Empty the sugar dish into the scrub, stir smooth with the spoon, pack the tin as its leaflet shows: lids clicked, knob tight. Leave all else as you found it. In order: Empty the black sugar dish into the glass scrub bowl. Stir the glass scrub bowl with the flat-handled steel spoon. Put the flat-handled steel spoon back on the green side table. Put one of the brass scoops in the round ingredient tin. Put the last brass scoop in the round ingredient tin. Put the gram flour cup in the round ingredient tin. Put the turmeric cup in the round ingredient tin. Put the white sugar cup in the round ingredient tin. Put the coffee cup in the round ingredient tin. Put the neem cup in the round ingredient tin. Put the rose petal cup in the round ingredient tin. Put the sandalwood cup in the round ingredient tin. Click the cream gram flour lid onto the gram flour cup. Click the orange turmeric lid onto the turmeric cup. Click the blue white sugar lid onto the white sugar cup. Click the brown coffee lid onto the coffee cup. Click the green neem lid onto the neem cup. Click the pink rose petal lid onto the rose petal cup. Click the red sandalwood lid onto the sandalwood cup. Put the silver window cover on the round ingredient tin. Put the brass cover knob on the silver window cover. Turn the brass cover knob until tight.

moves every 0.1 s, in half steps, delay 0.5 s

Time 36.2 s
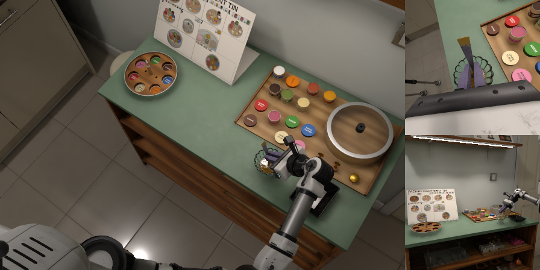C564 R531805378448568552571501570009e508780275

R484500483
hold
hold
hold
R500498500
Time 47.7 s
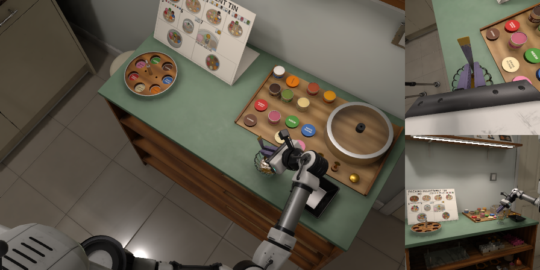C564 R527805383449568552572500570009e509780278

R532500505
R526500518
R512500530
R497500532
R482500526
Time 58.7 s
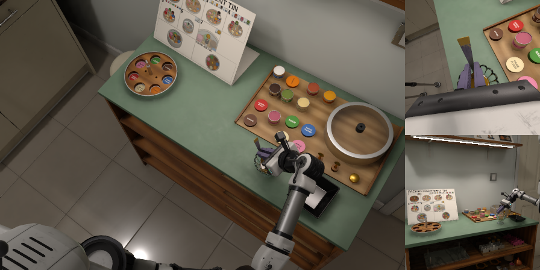C564 R524805380449568553572500570009e508781274

R498466510
R499460504
R500474500
R500490500
hold
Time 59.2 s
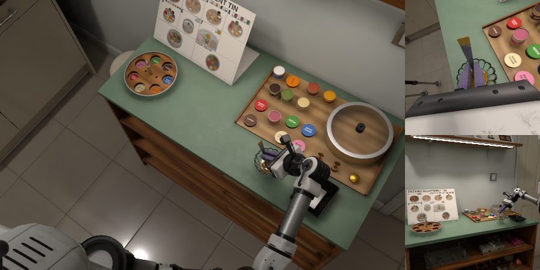C564 R528804378448568552571501570009e508780274

hold
R498498502498500500500
R493484507495500495500
R485470516491500491500
R473480530485500481500
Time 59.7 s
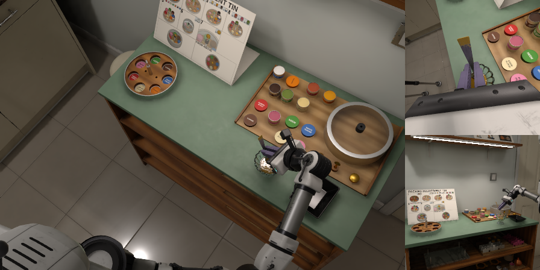C564 R528797379449568552572500570009e509777275

R464500539477500476500
R459512544474500474500
R459512544472500473500
R459512544472500471500
R459510544474500472500
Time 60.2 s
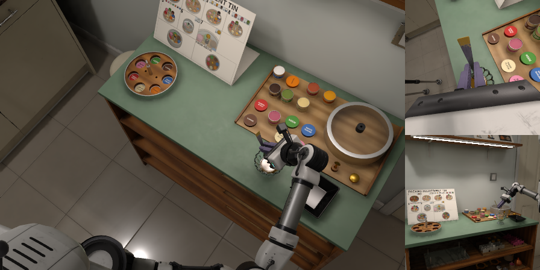C564 R526793381452572549572500570009e510773276

R459510544474500472500
R459508544474500474500
R459510544472500473500e478464592
R461512545472500471500
R459516544472500471500
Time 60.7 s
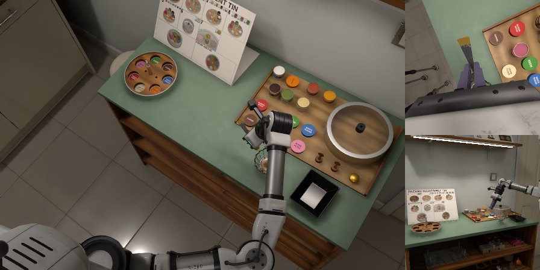C564 R515796393472592528572500570009e512760288

R459518544474500472500
R459526544474500472500
R461534545474500472500
R461552545474500474500
R461566541475500476500
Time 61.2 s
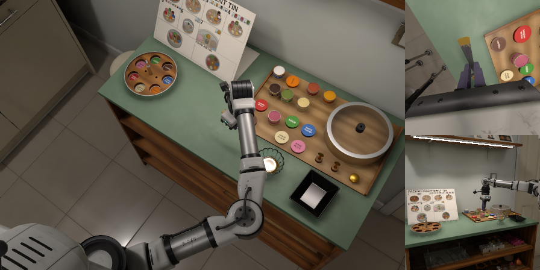C564 R504799405495600504572501570009e507749310

R469582532481500481500
R481586521488500486500
R491576509495498493500
R495556503
R500530500
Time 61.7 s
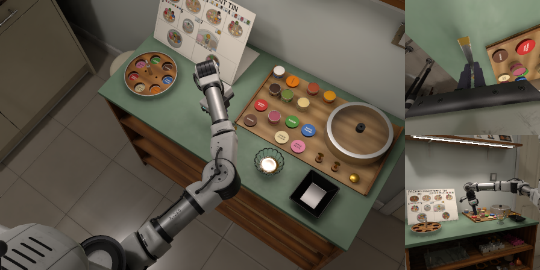C564 R493809417519596480572501569009e493746337

R500510500500500500500
hold
R500500500
R500500500500500500519
hold
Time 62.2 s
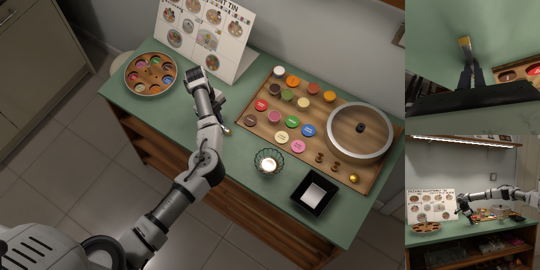C564 R490827421527592472572500570009e482756349

hold
hold
hold
hold
R500494500
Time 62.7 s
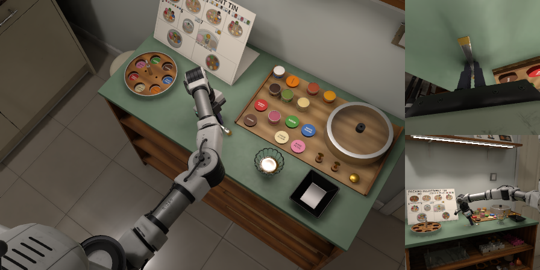C564 R490828421527592472572500570009e482757349

R502464498500496502500
R505434495499492504500
R508426485497482508500
R509438479494472511500
R506464485497478508500
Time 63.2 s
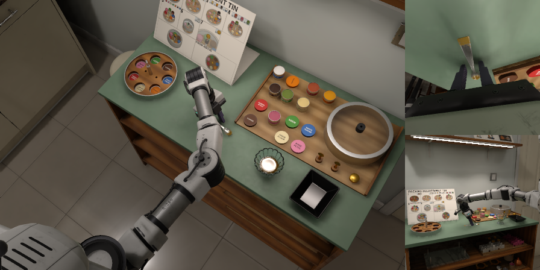C564 R490828421527592472572500570028e482757349

hold
hold
hold
R505490491497486506492
R511478479494472513500
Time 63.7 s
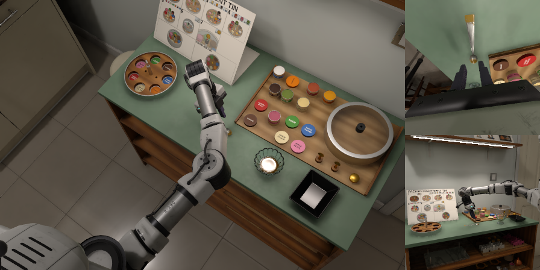C564 R491813418526593474560506580028e486749345

R514474474494464515500
R510482475494464515500
R510486475494464515500
R512488476494464515500
R512490474496464514500
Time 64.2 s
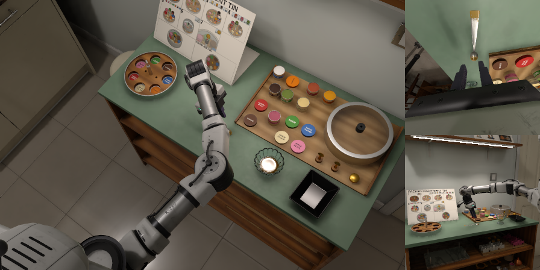C564 R492811416525594475553508584028e488747343

R510492475496464516500
R510494475494464515500
R512496476494464515500
R512498474494464513500
R512496474494464513500
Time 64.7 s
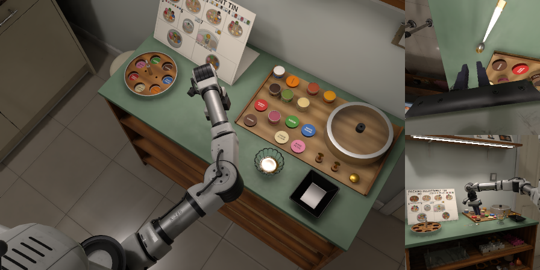C564 R495807409520595478521518596020e494744334

R512496474494464513500e517510470
R512496474494464513500e514506472
R510498473496464512500e514504472
R512496474496464512500
R512496474496462512500
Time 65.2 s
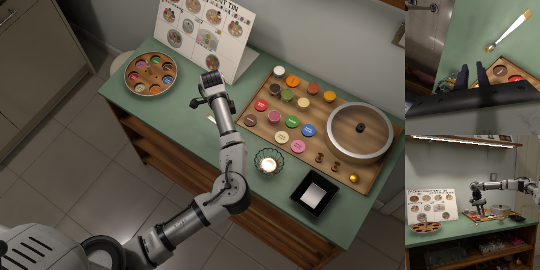C564 R498805403515597479486523596020e499743326

R514496474496462512500
R512496474497462510500
R512496476497462510500
R512496476497462510500
R514498474497462510500
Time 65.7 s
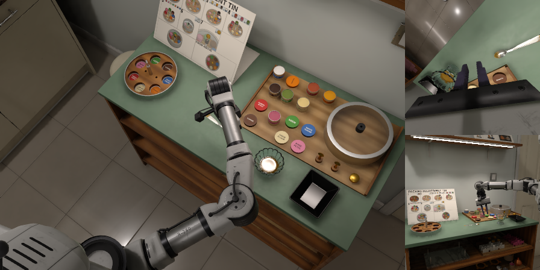C564 R501804396511597480453523585020e503744319

R514498474497462508500
R512496474499462508500
R512496476499462508500
R514496474499462508500
R512496474499462508500
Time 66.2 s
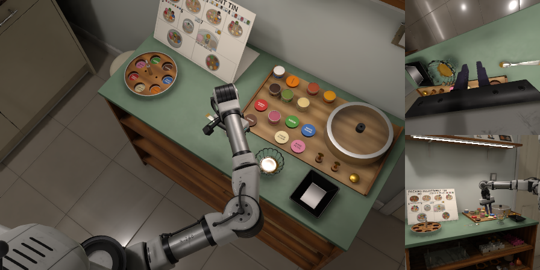C564 R504803389509598481424520562020e506744311

R512496474499462508500
R512496476499462506500
R514498476499462506500
R514496474499462506500
R512496474501462508500
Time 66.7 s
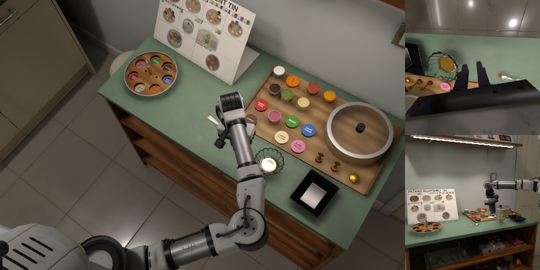C564 R508802382509598483406514532020e508744303

R512496476501462506500
R512498476501462506500
R514498476501462506500e505512468
R512496476501462506500
R512496474501462506500
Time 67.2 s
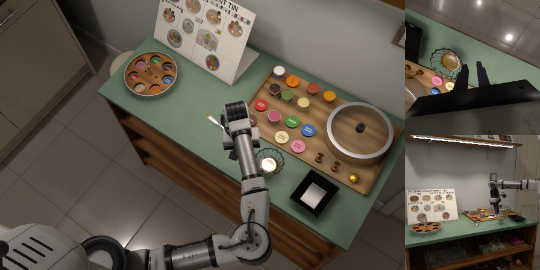C564 R511801375509599486400509497020e510744294

R512498476501460506500
R514496476501460506500
R514496476501462506500
R512496476503462507500
R512498476503462505500
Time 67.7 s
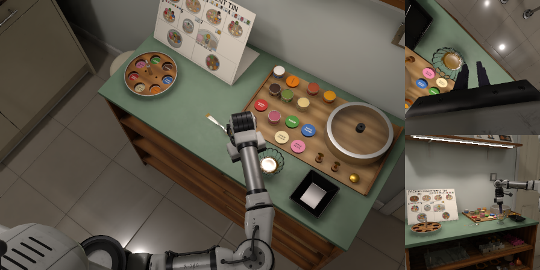C564 R514801369508599490407504463020e511745285

R512498476503462505500
R512496476503462507500
R512496474503462507500
R510496475503462505500
R510498477501462504500
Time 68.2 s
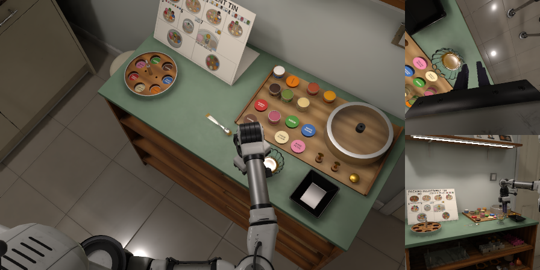C564 R518800362505600495426500433020e511747276

R509498479501466504500
R506498487501480504500
hold
hold
hold
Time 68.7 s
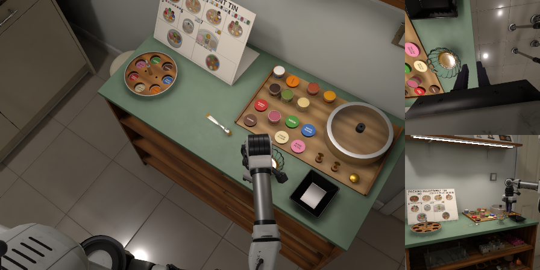C564 R521799356502600499453501411020e510749267

B503500498
B511501494
B524502487
B537503480
B548504474
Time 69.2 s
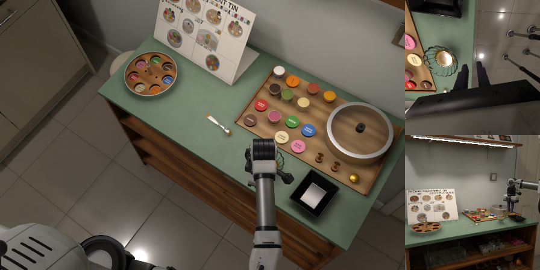C564 R522799353500600500465500406020e510749264

B556505469
B562505465
B566505463
R502502500 B566504463
B564504464
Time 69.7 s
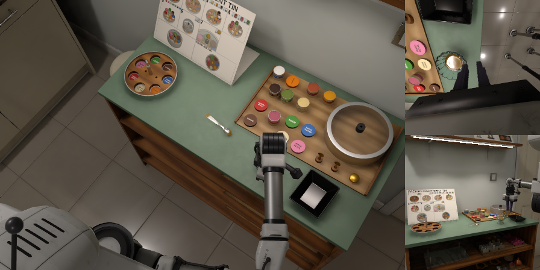C564 R530798359500600500461500408020e514749269

B560504467
B553504471
B543504476
B532503481
B520502488
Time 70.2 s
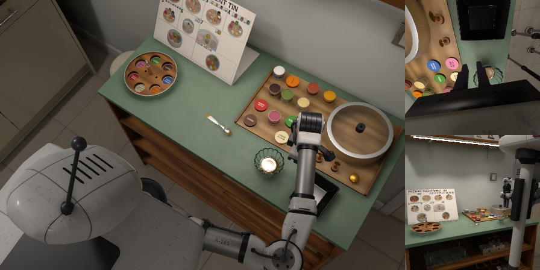C564 R557799373500600500449500414020e528749285

hold
hold
hold
hold
hold
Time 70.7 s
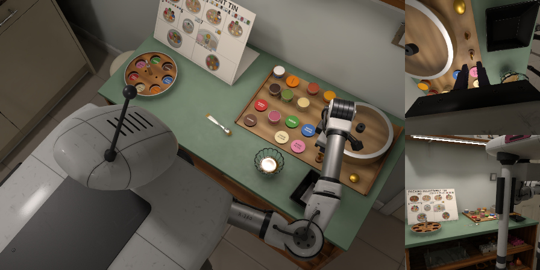C564 R577799380500600500441500419020e541750297

hold
hold
R498530502
R493560505500498500500
R493576505
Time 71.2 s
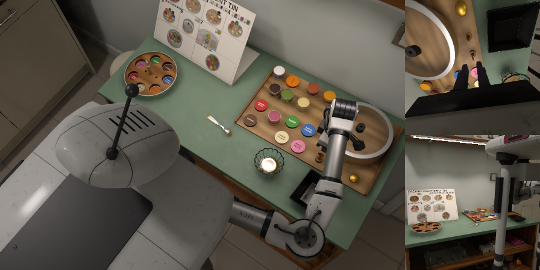C564 R577799380500600500441500419020e542749297

R495576503
R496570501
R496558501
R500534500
R500512500
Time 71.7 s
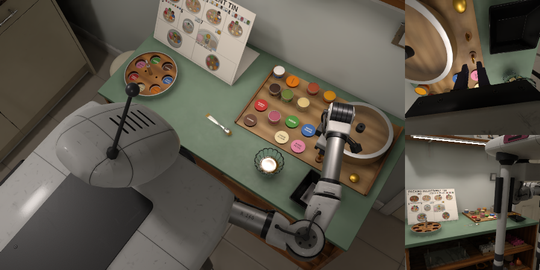C564 R576807381500600500442500419020e542752297

R500500500
R500498500500500500480
hold
hold
hold
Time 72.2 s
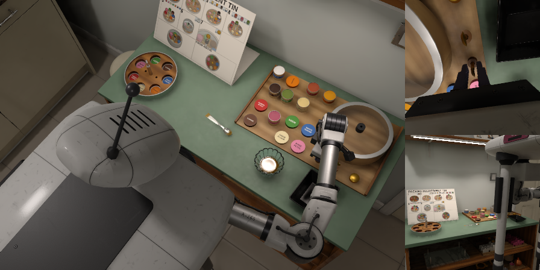C564 R576821381500600500442500419020e542760298

hold
hold
R498496502
R489472506
R476448514
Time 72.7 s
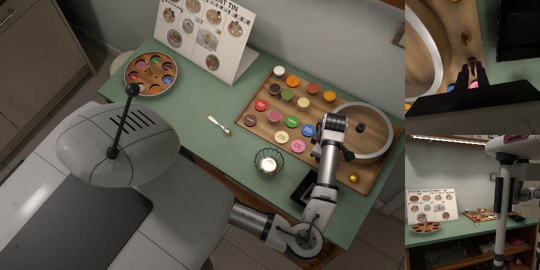C564 R576821381500600500442500419010e542760298

R446448534
R419466550
R406482558e515496533
R402488560e518502541
R402490560
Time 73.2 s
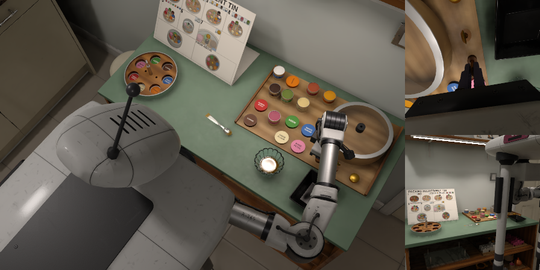C564 R575817382500600500442500419007e542759298

R402492560
R404494560
R404496560
R402496560
R402498560
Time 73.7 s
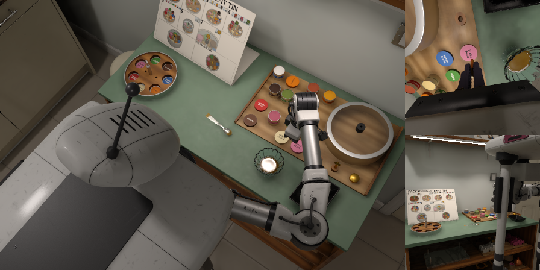C564 R553810396500600500442500419007e546755305

R402498560
R404498560
R404498560
R404500560502500500500e492504604
R404500560
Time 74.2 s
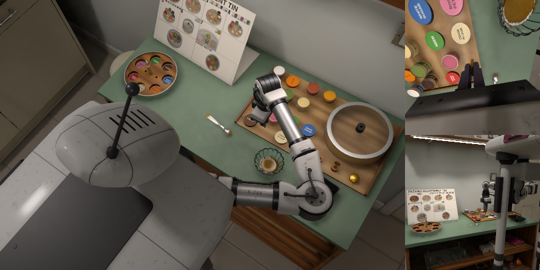C564 R527809412500600499442500419007e551753323

R404500560
R404500560
R402502560
R402502560
R404502560
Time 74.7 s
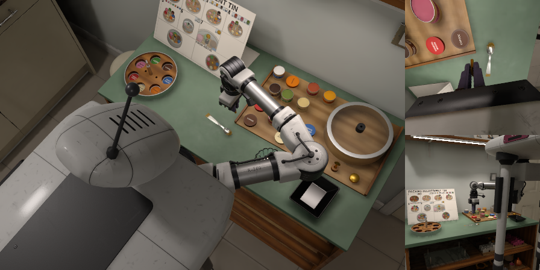C564 R502808428500600500442500419007e551752350

R404502560
R404502560e431506597
R404502560
R404504560
R402506560
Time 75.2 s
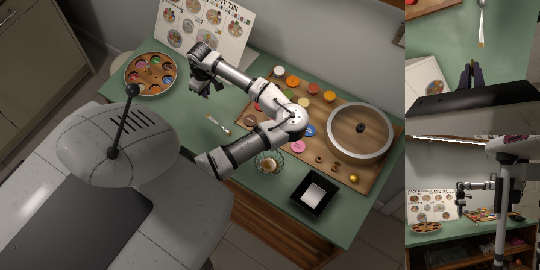C564 R476809444500600500442500419007e542751379

R401508562
R404510560
R410514557
R431524544
R455530530
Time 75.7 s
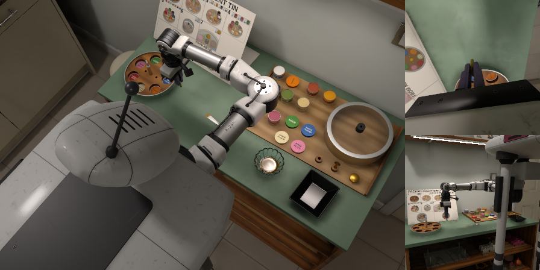C564 R451809460500600500442500419007e524751403

R479522515
hold
hold
hold
hold
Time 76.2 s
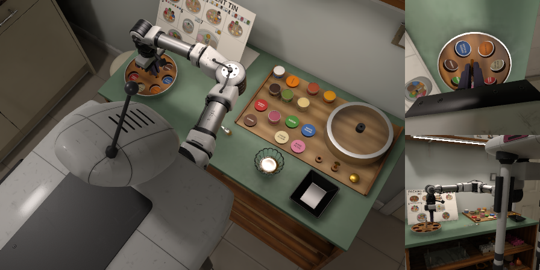C564 R428813474500600500442500419007e501753419

R504502501
R506502503
R506504503
R502506502
R500510500
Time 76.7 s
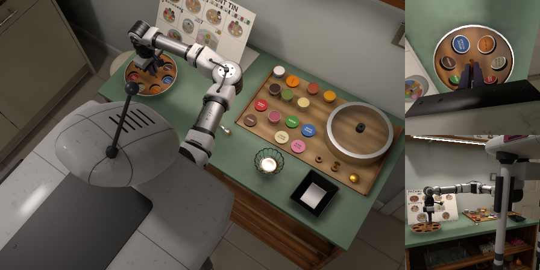C564 R427815475500600500442500419007e499754420

R500510500
R500510500
R500514500
R500500500
hold
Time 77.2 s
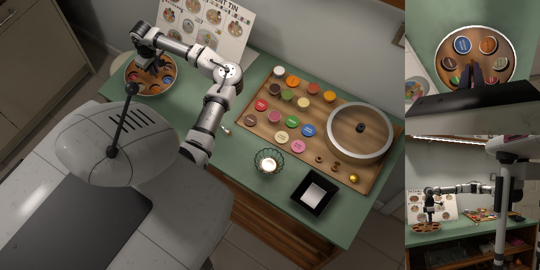C564 R428816476500600500442500419007e499755420

R500500500
hold
hold
hold
hold
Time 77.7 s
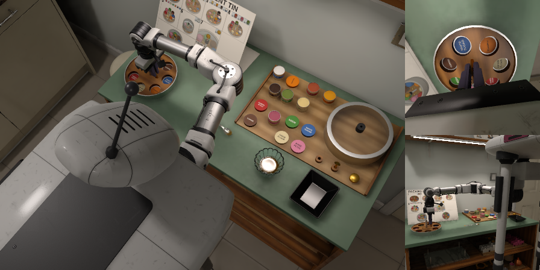C564 R428817476500600500442500419007e499755420

R500502500
R500504498
R500508498
hold
hold
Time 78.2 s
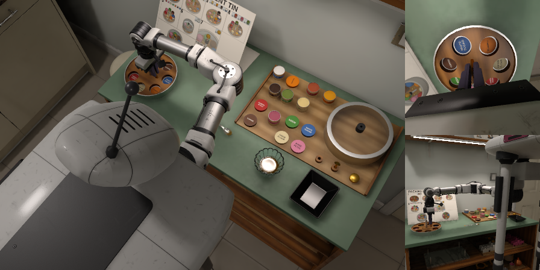C564 R428817476500600500442500419007e499755420

hold
hold
hold
R500508498
R498508498
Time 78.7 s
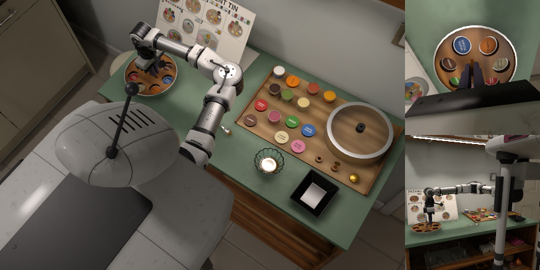C564 R428817476500600501442500419007e499755420

R498508500
R500508502
hold
R502508500
hold
